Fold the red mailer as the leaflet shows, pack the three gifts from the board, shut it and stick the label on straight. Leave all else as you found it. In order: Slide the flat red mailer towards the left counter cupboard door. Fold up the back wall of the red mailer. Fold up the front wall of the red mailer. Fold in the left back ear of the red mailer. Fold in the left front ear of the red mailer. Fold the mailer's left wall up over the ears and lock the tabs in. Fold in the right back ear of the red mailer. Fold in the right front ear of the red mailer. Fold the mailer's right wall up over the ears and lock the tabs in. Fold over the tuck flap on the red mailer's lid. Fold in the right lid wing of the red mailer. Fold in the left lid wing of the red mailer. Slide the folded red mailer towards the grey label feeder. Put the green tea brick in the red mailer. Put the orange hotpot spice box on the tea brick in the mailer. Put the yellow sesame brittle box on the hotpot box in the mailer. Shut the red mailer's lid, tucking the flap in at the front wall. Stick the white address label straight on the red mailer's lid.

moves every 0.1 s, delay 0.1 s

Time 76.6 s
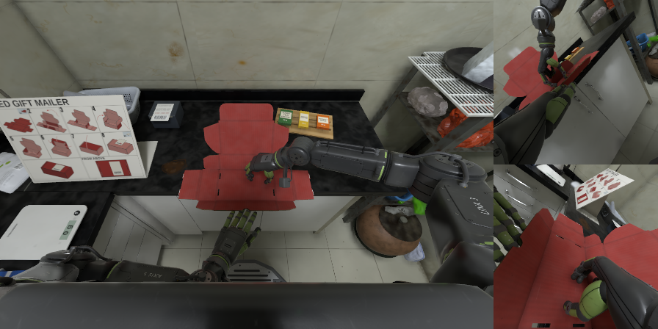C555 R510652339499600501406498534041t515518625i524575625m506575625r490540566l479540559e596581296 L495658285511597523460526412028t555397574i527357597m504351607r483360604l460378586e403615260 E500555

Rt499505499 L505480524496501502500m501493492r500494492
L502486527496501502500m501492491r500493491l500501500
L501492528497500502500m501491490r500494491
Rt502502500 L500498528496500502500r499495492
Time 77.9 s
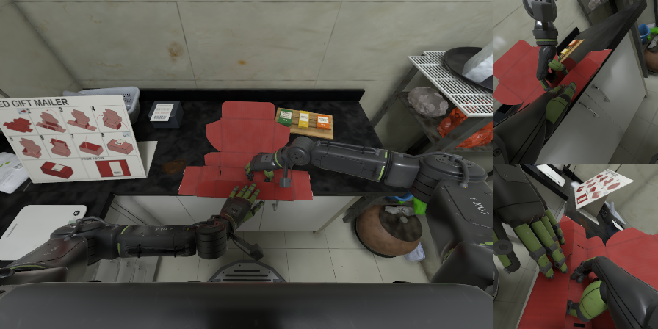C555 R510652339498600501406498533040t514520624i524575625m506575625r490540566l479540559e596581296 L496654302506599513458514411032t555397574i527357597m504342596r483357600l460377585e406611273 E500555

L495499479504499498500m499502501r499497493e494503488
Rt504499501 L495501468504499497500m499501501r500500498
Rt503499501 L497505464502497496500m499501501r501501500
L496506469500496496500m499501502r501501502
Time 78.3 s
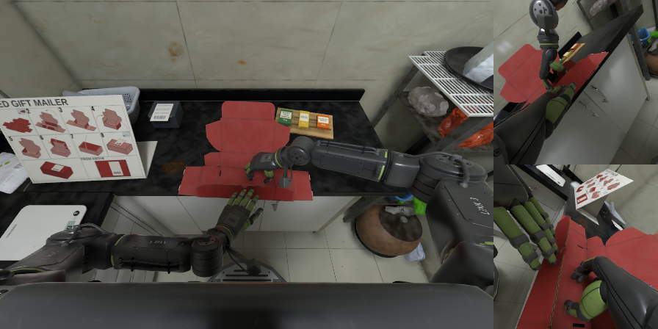C555 R510651339498600501406498533040t515520624i524575625m506575625r490540566l479540559e596581296 L495653292509598518459520411031t555397574i527357597m504344597r482355596l460378585e403613265 E500555

Rt503498501 L492501478500496497500m500503505
L485492487500495499500m501503504r500500501
L476482492500494500500e482490491
Rt504498501 L471481498503493500500e479486492
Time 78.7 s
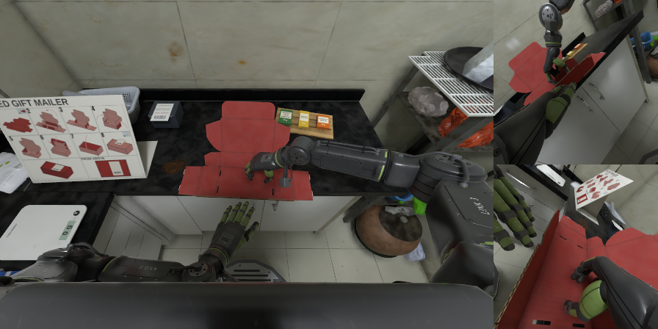C555 R510651339498600501406498533040t515519624i524575625m506575625r490540566l479540559e596581296 L490652284512598519467522408030t555397574i527357597m504347602r482355597l461378585e398612258 E500555

L471488506507492500500e479487491
Rt504498501 L472495514507492500500
Rt504498501 L470497522506493500500
L468497528504494500500
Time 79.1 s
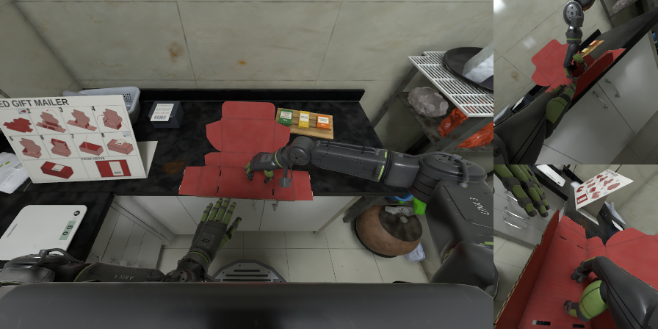C555 R510652340498600502406498533041t515519625i524575625m506575625r490540566l479540559e596581296 L478647288510596528477530407030t555397574i527357597m504347602r482355598l461378585e389605255 E500555

Rt504497501 L468497529502494500500
L467495528501494500500e479472504
L467493527500495501500
L467491527498495501500
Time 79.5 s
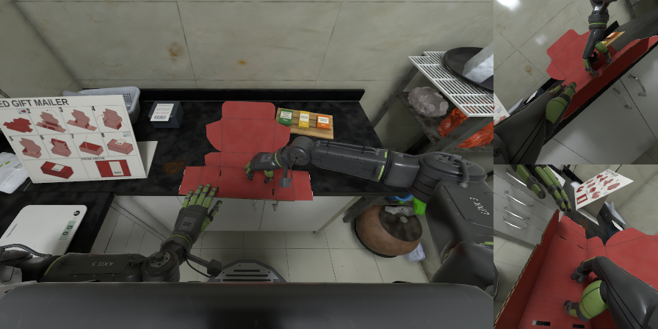C555 R510652339498600501406498533041t515519625i524575625m506575625r490540566l479540559e596581296 L463646300507595531485532406030t555397574i527357597m504347602r482355598l461378585e380593256 E500555

L468490526496494501500
L476491519496495501500
Rt504497500 L489495509498497501500
L498498502
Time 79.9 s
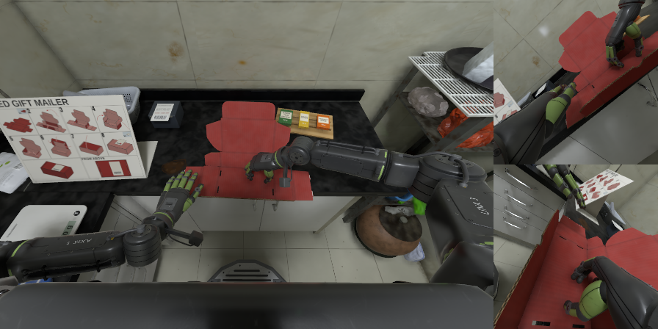C555 R510652339498600501406498533041t515519625i524575625m506575625r490540566l479540559e596581296 L451643309503596527491527404030t555397574i527357597m504347602r482355598l461378585e375585256 E500555

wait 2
Rt505498501
hold
L502500499
hold
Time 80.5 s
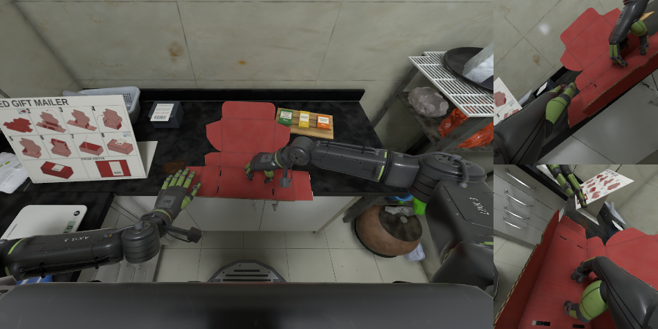C555 R510652339498600501406498533041t515518624i524575625m506575625r490540566l479540559e596581296 L451642309503596527492527404030t555397574i527357597m504347602r482355598l461378585e375585256 E500555

hold
hold
Lt503501501i500501502
Lt519518511i499509510m501506506r500509508l500501502
Rt505498502 Lt521547530i498521519m502518515r502546523l502520515
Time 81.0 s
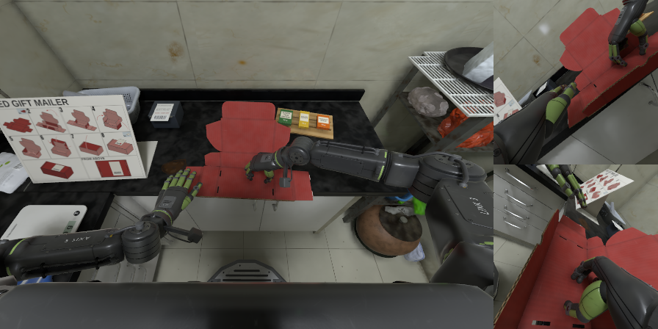C555 R510652339498600501406498533041t515519624i524575625m506575625r490540566l479540559e596581296 L451643309503596527492527404032t562401577i527359601m504349604r482357600l461378585e375585256 E500555

Lt499575544i498529522m502533520r506589505l511562514
Lt456588539i498527516m501535516r507587464l517578484
Lt446569520r505552449l513556459
Lt457539503m500514502r502514467l510519463
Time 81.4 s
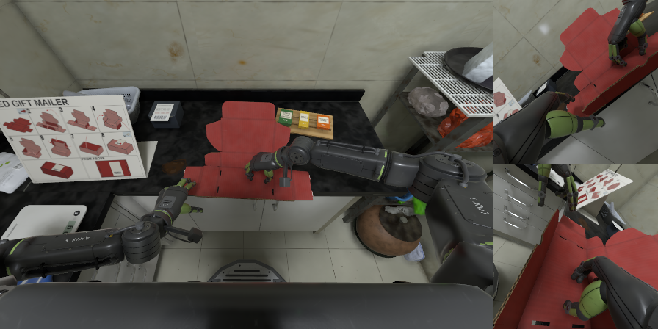C555 R510652340498600502406498533041t515519625i524575625m506575625r490540566l479540559e596581296 L451643309503596527492527404090t537495626i524392623m506387625r490458580l475460577e375585256 E500555

Rt504497500 Lt480518497l504501484
Lt490507498i500501501r500500495l501500495
hold
Lr500500497
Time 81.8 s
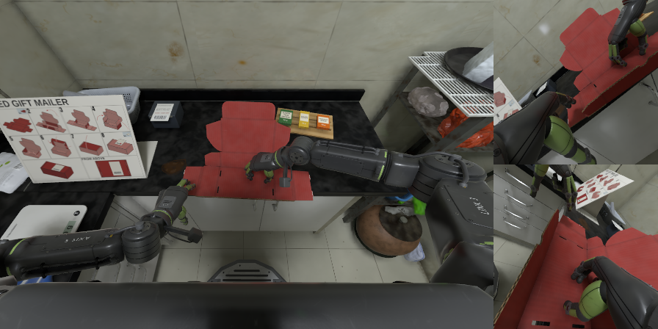C555 R510652339498600501406498533041t515518624i524575625m506575625r490540566l479540559e596581296 L451643309503596527492527404096t516512623i524394624m506394625r490460567l479461560e375585256 E500555

hold
Le501506491
Le502512483
Le503514480
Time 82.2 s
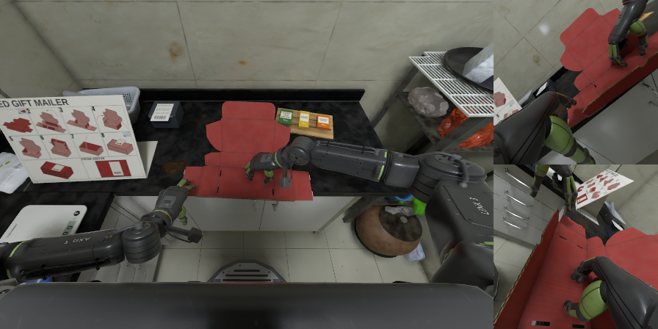C555 R510652339498600501406498533042t515518624i524575625m506575625r490540566l479540559e596581296 L451643309503596527492527404096t515512623i524396625m506394625r490460566l479461559e375588253 E500555

L501500499e504514480
L501500499500500500500e505514479
Le506514479
Rt504498501 Le507515478
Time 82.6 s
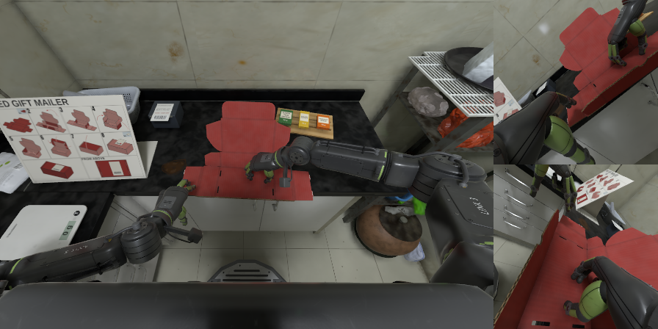C555 R510652339498600502406498533042t515518624i524575625m506575625r490540566l479540559e596581296 L451643309503596527492527404096t515512623i524396625m506394625r490460566l479461559e377594244 E500555

L501499500500500500500e509516476
Le511516475
L501500499e513516475
L500500499500500500500e516518474
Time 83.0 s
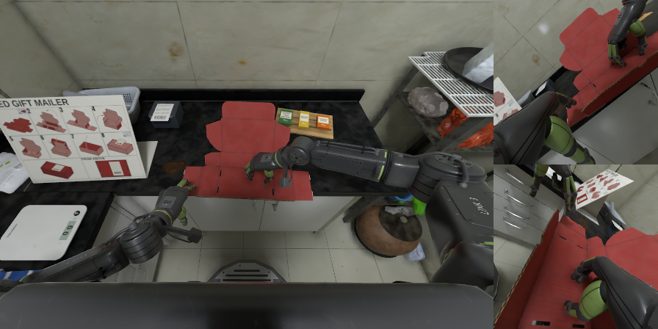C555 R510652339498600502406498533041t515519624i524575625m506575625r490540566l479540559e596581296 L451643309503596527492527404096t515512623i524396625m506394625r490460566l479461559e382601234 E500555

Le519518473
Le517515478
L501500500500500500500
hold
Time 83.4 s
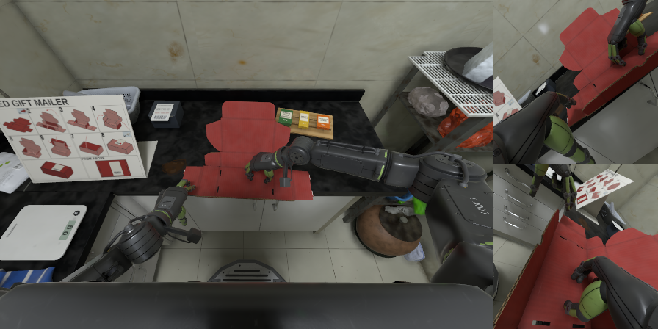C555 R510651340498600502406498533041t515519624i524575625m506575625r490540566l479540559e596581296 L451642309503596527492527404096t515512623i524396625m506394625r490460566l479461559e388606225 E500555

hold
L500499503499500499500t500498500i500501500m500502500
Rt505497501 L498495518498501493500t500487501i500512500m500513500
L496491536496502487500t500486501i500511500
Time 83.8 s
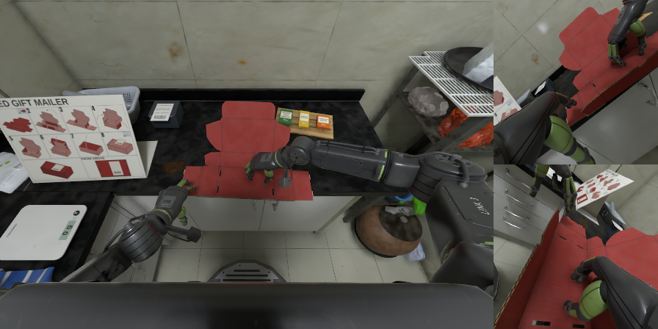C555 R510651340498600502406498533041t515519624i524575625m506575625r490540566l479540559e596581296 L451642312507596526492526404094t515509623i523401626m506398625r490460566l479461559e387605228 E500555

L495489546495502483500t500488501i500508499m500512500
L494489549495502482500i500510500m500512501
L495490549495503481500t500496498i500512500m500512500
L496493549495503481500t500490500i500511500m500512500
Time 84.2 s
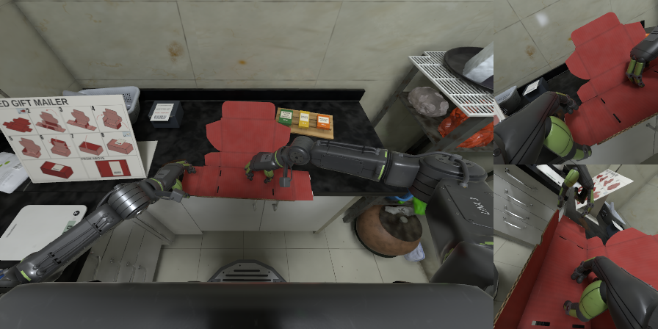C555 R510651339498600502406498533041t515518625i524575625m506575625r490540566l479540559e596581296 L450638332532593517494520402065t515496624i523416626m506415626r490460566l479461559e382600243 E500555

L499502548495503481500t500488500i500510500m500511500
L501511546495503481500t500488500i500505500m500505500
L502517545494503481500t500501500i500501500m500501500
L503519543495502483500t501490499i500507499m500507499r500500499l500499499e522510533
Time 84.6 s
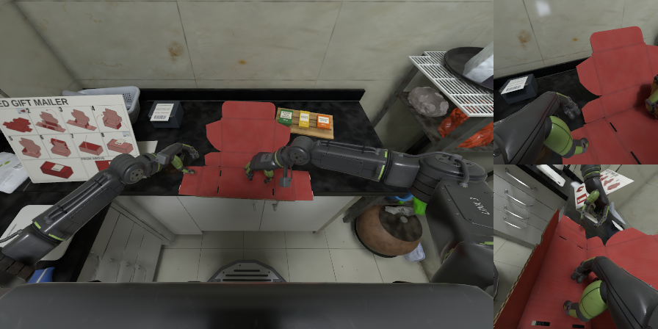C555 R510651339498600501406498533041t515518625i524575625m506575625r490540566l479540559e596581296 L450642352557582507495512401045t515484624i523424626m506424625r490460566l479461559e385599259 E500555

L503512527498501489500t500497500i500502500m500502500r500499500l500499500e520513519
L503506507t501487498i500507499m500506498r500500499
Lt500501500i500498500m500498500r500500501l501500501
hold
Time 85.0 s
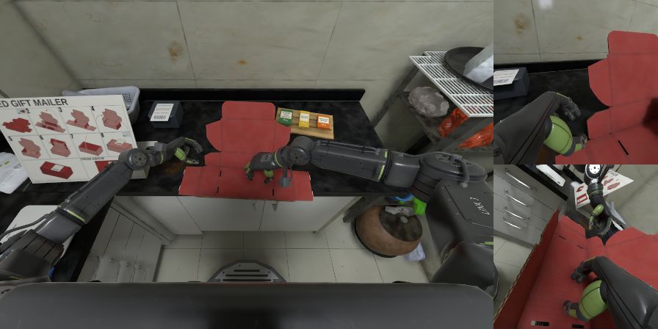C555 R510651339498600501406498533042t515518625i524575625m506575625r490540566l479540559e596581295 L451645359565576505495511401031t516476624i523430625m506429624r490460566l479460559e389602263 E500555

Rt504498500 L501500499
hold
hold
Rt504498501
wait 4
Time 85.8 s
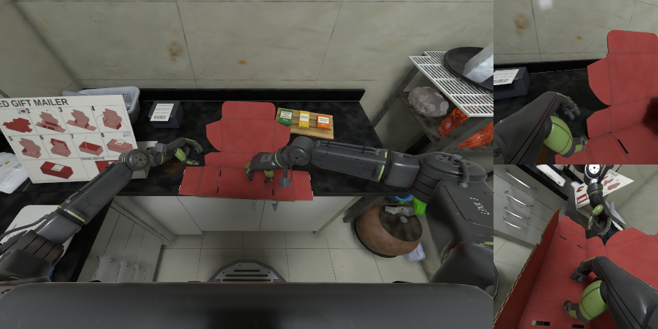C555 R510652339498600501406498533041t515518624i524575625m506575625r490540566l479540559e596581296 L451645359565576505495511401039t515480624i523427625m506427625r490460567l479461560e390602264 E500555

Rt503498501
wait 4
L501498500
hold
Rt504499501
hold
hold
L512507499
L524514498
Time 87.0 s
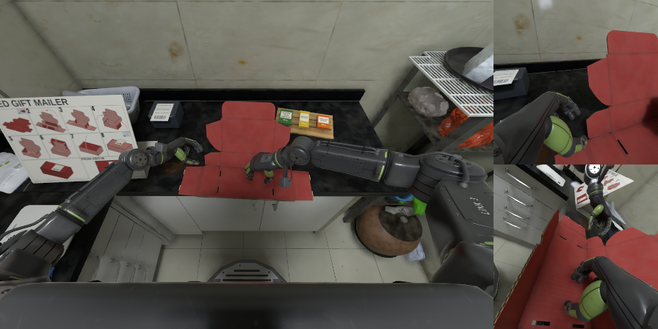C555 R510652339498600501406498533041t515519624i524575625m506575625r490540566l479540559e596581296 L451645359565576505495511401039t515480624i523427625m506427625r490460567l479461560e391603264 E500555

L526514497
L520510495
L509501489
L500493482
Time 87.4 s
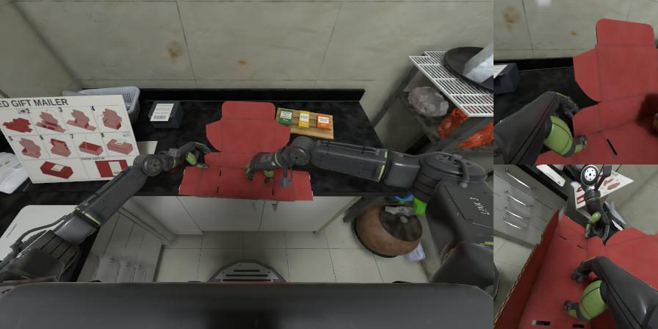C555 R510652339498600501406498533041t515519624i524575625m506575625r490540566l479540559e596581295 L461651357565576505495511401039t515480624i523427625m506427625r490460567l479461560e394607263 E500555

L499489477
L506489474
L514491476
L521493480500500501500
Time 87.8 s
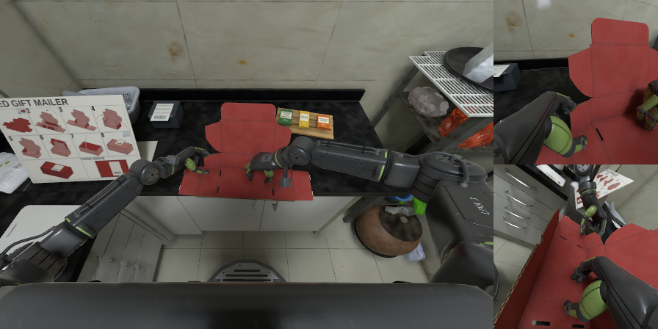C555 R510652339498600501406498533041t515518624i524575625m506575625r490540566l479540559e597581296 L462646348565576505495511401039t515480624i523425625m506427625r490460567l479461560e391606256 E500555

L524496487503497503500
L524498492507495505500
L524500496510492506500i501502500
Rt503499501 L524502500511490507500
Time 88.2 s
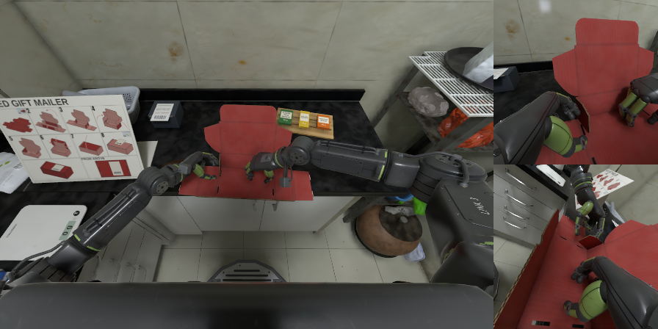C555 R510652339498600501406498533041t515519624i524575625m506575625r490540566l479540559e596581296 L471645343561578514500518402039t515480624i523426625m506427625r490460567l479461560e401616249 E500555

L523504506508490506500
L522505509505491504500
L515504507503495502500
L504502502501499501500
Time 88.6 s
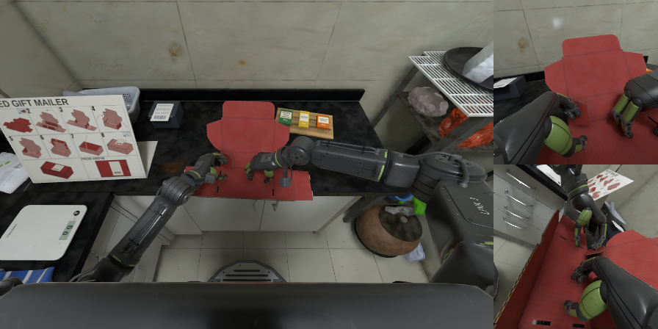C555 R510652339498600501406498533041t515519624i524575625m506575625r490540566l479540559e596581296 L479646346552580530512528405038t515480624i524428625m506427625r490460567l479461560e418625245 E500555

L487497496498505499500i500499500
L474494491495511496500
L465494494492513496500i500498500
L462496498492512497500t500506500i500492500m500493500
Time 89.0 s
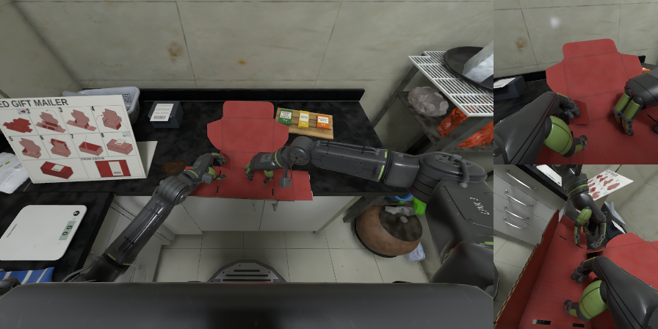C555 R510652339498600501406498533040t515519624i524575625m506575625r490540566l479540559e596581296 L473645344557580522503524403039t515480624i524427625m506427625r490460567l479461560e400616249 E500555

Rt504498501 L465497489496511498500t500518500i500481500m500482500
Rt504498501 L471498476500510499500m500483500
L475499469502510500500
L478500469502510500500
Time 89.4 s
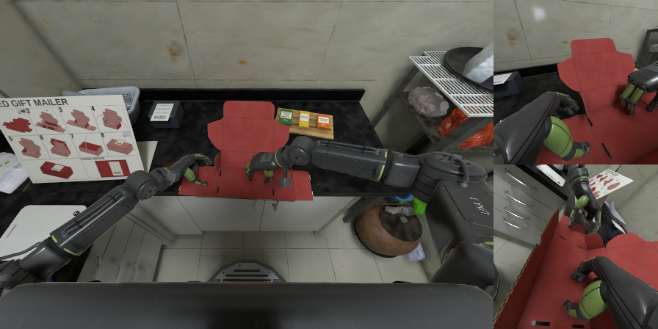C555 R510651339498600501406498533041t515518625i524575625m506575625r490540566l479540559e596581296 L459645336560579508488520403072t515496624i524409625m506410625r490460567l479461560e381598248 E500555

L483500475502508500500
L488500481501506500500
L491500483501505500500
L492500484501505499500
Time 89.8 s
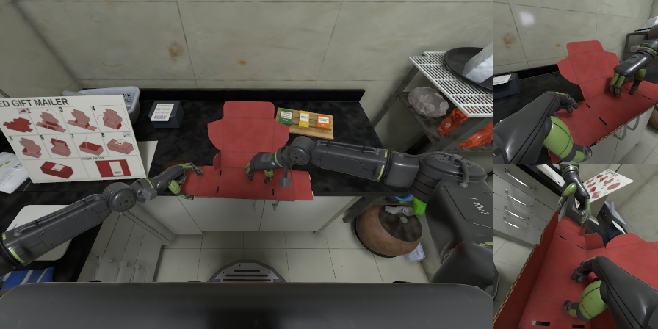C555 R510651339498600501406498533041t515518625i524575625m506575625r490540566l479540559e597581296 L452645326561579504477522405076t515498624i524408625m506408625r490460567l479461560e372583248 E500555

L492501480501506499500e497499481
L491502474502508499500
L490502472503508500500
Rt504498500 L491503471503507500500
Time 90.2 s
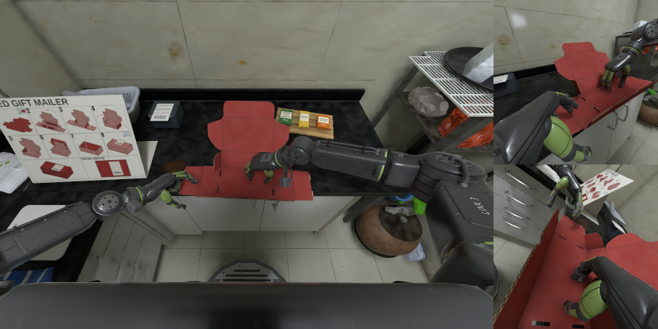C555 R510651339498600501406498533041t515518625i524575625m506575625r490540566l479540559e597581296 L447646317561579500469524408076t515498624i524408625m506408625r490460567l479461560e372583237 E500555

L497504472502506500500
L507508472
L517510478
Rt504499501 L524510489500501500500
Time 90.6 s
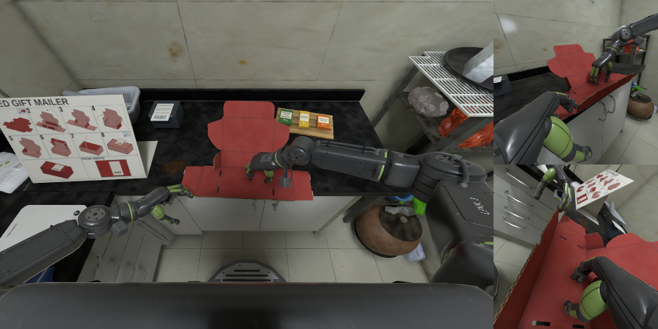C555 R510652339498600501406498533042t515518624i524575625m506575625r490540566l479540559e597581296 L447649304561579498463526411076t515498624i524408625m506408625r490460567l479461560e373585229 E500555

L523507500
L513501509
L504496516
L502492522m501499500e497495523
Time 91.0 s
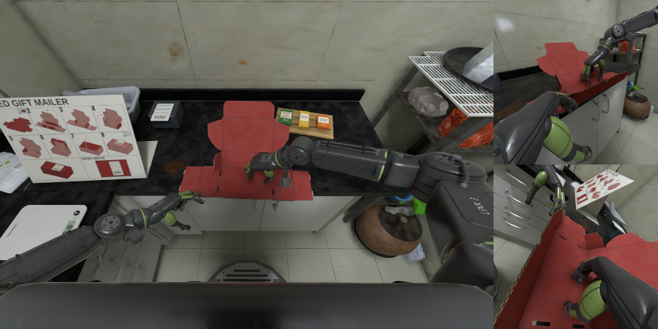C555 R510652339498600502406498533041t515518624i524575625m506575625r490540566l479540559e596581296 L454651305561579498463526411075t515498624i524408625m506408625r490460567l479461560e374588234 E500555

L505491525e498495527
L510492524e501498527
L517494520499500501500e502499528
L522497515e503498530
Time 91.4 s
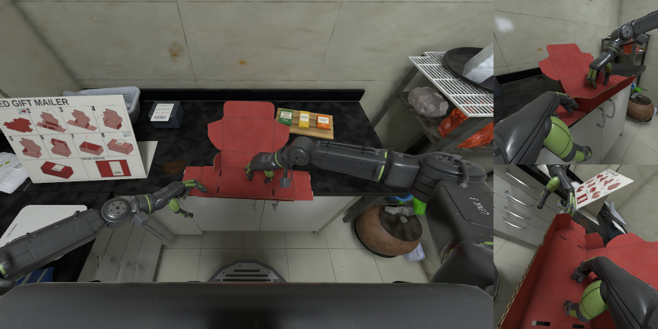C555 R510652339498600501406498533041t515518624i524575625m506575625r490540566l479540559e597581296 L457648315561579497462526411075t515498624i524409625m507408625r490460567l479461560e374587246 E500555

L524498508e504500525
Rt505500501 L523499502e506506514
L521500497e508515500
L520502492i500498500e511523488
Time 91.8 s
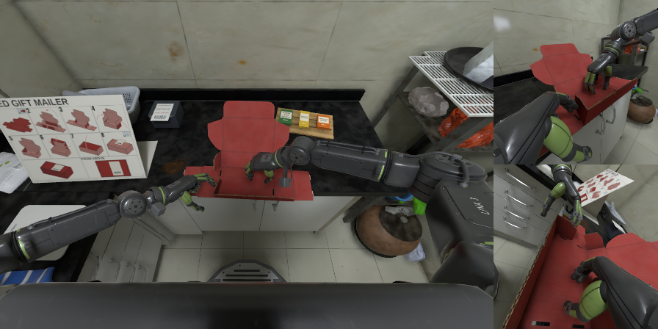C555 R510652339498600501406498533041t515518624i524575625m506575625r490540566l479540559e596581296 L467647318561579497462526411076t515498624i524409625m507408625r490460567l479461560e376589252 E500555

L520506485500499501500e513527481
Rt504500501 L517506485e512523481
L508503492
L497499502
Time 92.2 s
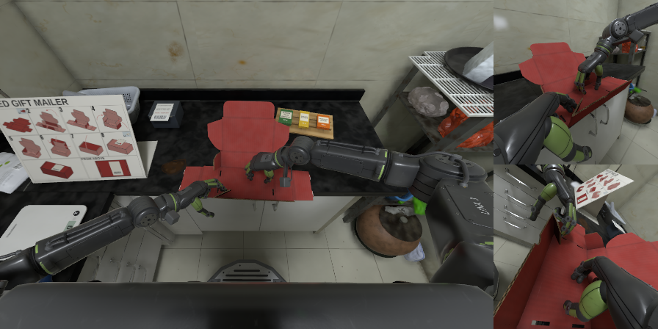C555 R510652340498600501406498533041t515519625i524575625m506575625r490540566l479540559e596581296 L474649313561579497463526411077t515498624i523407625m507408625r490460567l479461560e380598246 E500555

L485494513
Rt504499500 L479492516i500501500
L480495510
Rt503499500 L485498503i500501500
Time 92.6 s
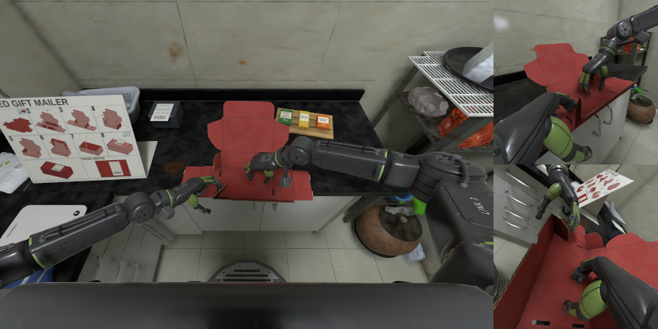C555 R510652339498600501406498533041t515519624i524575625m506575625r490540566l479540559e596581296 L468648317561579497463526411076t515498624i524407625m507408625r490460567l479461560e376588252 E500555

L488498501500501499500i500501500e492481508
L489498501e495491500
L488498501e498500490
L483496500e498503481
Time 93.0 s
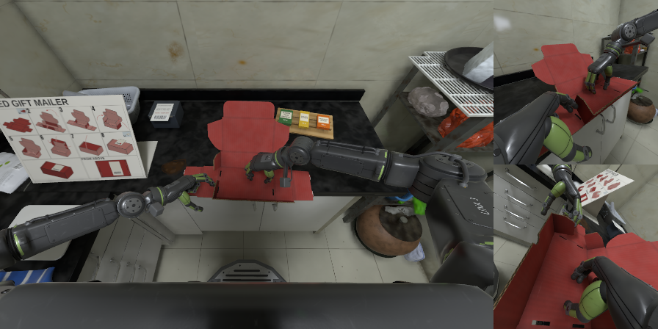C555 R510651339498600501406498533041t515518624i524575625m506575625r490540566l479540559e596581296 L462647318561579497462526411076t515498624i523408625m507408625r490460567l479461560e373584252 E500555

L474491501
Rt503500501 L468489503
L466488503501500499500
L474490502
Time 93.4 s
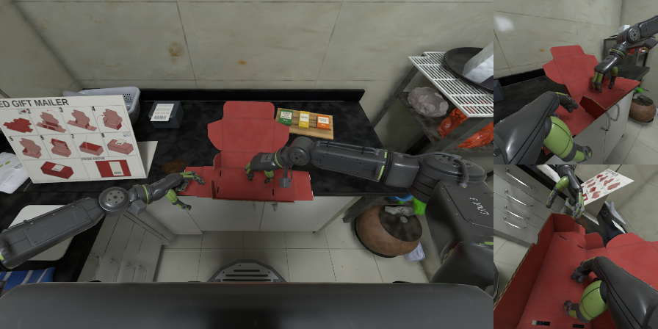C555 R510652339498600501406498533041t515518624i524575625m506575625r490540566l479540559e596581296 L450644319561579497462526411076t515498624i523408625m507408625r490460567l479461560e371583243 E500555

L488495501
Rt504500501
hold
hold
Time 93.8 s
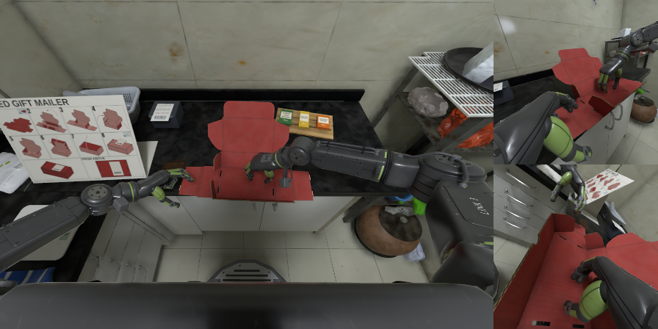C555 R510652339498600501406498533041t515519624i524575625m506575625r490540566l479540559e596581296 L445643320562579497462526411076t515498624i523408625m507408625r490460567l479461560e371582242 E500555

hold
Rt504500501 L499501495506499505500
L497503491512497509500
L496504489513497511500
L497503489512498513500
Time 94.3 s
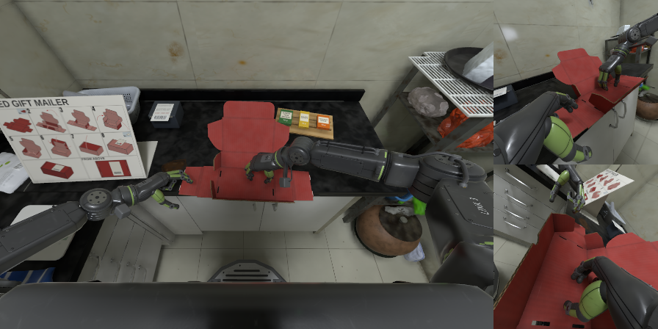C555 R510652339498600501406498533041t515519624i524575625m506575625r490540566l479540559e596581296 L444644318555583508462533413076t515498624i523408625m507407625r490460567l479461560e370579237 E500555

L498502489511498515500
L498502489510497514500
L499503489510495513500
L501508487510492512500
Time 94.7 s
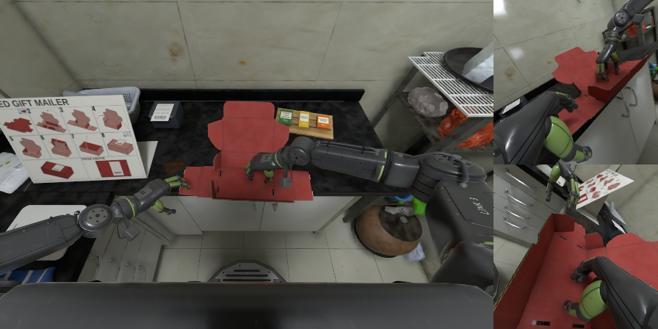C555 R510652339498600501406498533041t515519624i524575625m506575625r490540566l479540559e596581296 L441645313536590524458539418076t515498624i523408625m507407625r490460567l479461560e367570241 E500555

L502511486511490508500
L504512485512489504500e506523487
L504512488513489500500e509529484
L504512491513489497500
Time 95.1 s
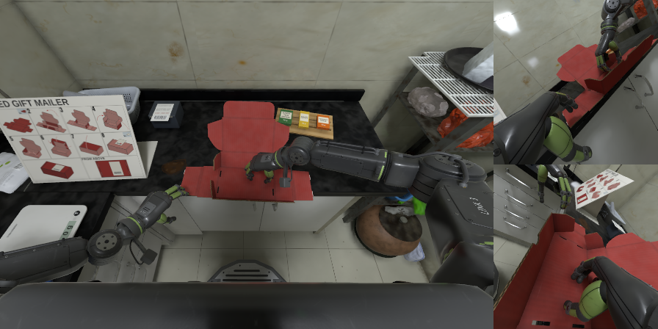C555 R510652339498600501406498533041t515519624i524575625m506575625r490540566l479540559e596581296 L442649308522587544466549420076t515498624i523408625m507407625r490460567l479461560e369578237 E500555

L503512493514491496500
L503513493516494496500
L502513494517497496500
L501514496516499496500
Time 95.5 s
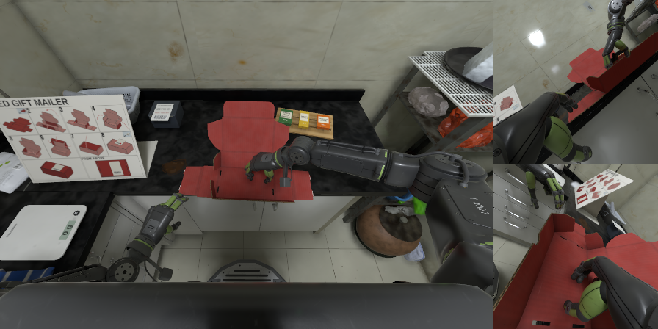C555 R510651339498600501406498533041t515519624i524575625m506575625r490540566l479540559e596581296 L443654306522573565479568430076t515498624i523408625m507407625r490460567l479461560e375590231 E500555

L501523502513500497500
L502534506509500498500
L502534509506500499500
L501529511504500499500
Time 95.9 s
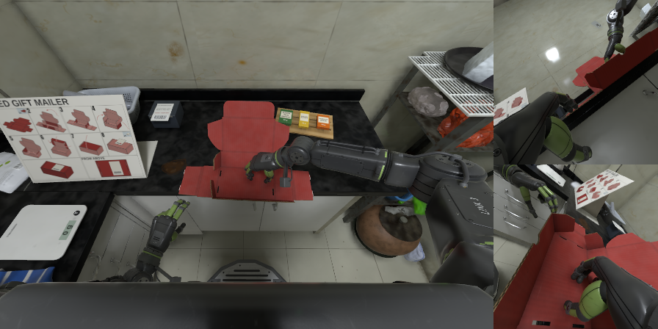C555 R510651339498600502406498533041t515519624i524575625m506575625r490540566l479540559e596581296 L443665307525559577482580443076t515498624i523408625m507407625r490460567l479461560e384603231 E500555

L501517519
L501507525
L501501518
Rt504499501
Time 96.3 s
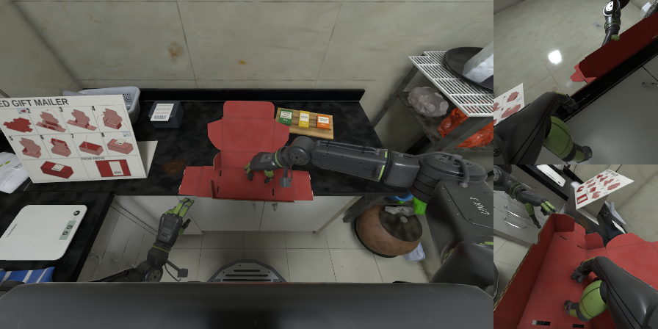C555 R510651339498600501406498533041t515519624i524575625m506575625r490540566l479540559e596581296 L444671315526557578483582446076t515498624i523408625m507407625r490460567l479461560e389608235 E500555

hold
L500499500
Rt504499500
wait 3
L500500501
